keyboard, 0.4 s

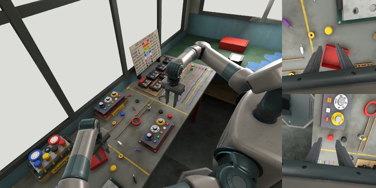R 135 730 673, -1 100 0, -80 -1 60, 42. L -256 794 382, 0 100 1, -57 0 -82, 42. Camera 907, -5 69 73, 100 7 0

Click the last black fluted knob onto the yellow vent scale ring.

-
